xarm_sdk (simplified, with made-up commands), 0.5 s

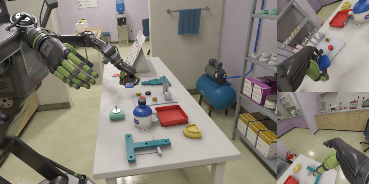R 418 -345 328, 73 18 -66, 24 -97 0, 96, tips 15 -12 123, 21 106 124, 4 106 125, -13 107 122, -28 104 102. L 504 165 63, 1 0 -100, -97 24 -1, 26, tips 16 -19 107, 16 -75 107, 6 -45 63, -10 -43 56, -22 -42 51. Base. Camera 540 -893 497, 1 91 -41, 100 -3 -6
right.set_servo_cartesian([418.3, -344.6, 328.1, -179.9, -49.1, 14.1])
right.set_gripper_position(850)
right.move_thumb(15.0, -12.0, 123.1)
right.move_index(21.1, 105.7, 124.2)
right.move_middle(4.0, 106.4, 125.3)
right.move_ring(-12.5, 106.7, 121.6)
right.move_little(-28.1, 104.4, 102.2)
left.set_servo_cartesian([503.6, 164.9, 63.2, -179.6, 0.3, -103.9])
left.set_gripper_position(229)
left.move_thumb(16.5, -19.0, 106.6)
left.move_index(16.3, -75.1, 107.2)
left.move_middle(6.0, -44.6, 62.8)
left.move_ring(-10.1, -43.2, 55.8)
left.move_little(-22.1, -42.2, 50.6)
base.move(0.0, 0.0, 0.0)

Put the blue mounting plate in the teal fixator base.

right.set_servo_cartesian([418.3, -344.4, 328.2, -180.0, -49.1, 14.1])
right.move_thumb(14.9, -12.0, 123.1)
right.move_index(21.1, 105.6, 124.2)
right.move_ring(-12.6, 106.7, 121.6)
left.set_servo_cartesian([582.7, 249.9, 70.1, -179.6, 0.3, -94.7])
left.set_gripper_position(91)
left.move_thumb(16.2, -25.4, 104.7)
left.move_index(17.1, -68.9, 105.6)
left.move_middle(6.0, -44.6, 62.7)
left.move_ring(-10.2, -43.4, 55.7)
left.move_little(-21.7, -42.2, 50.5)
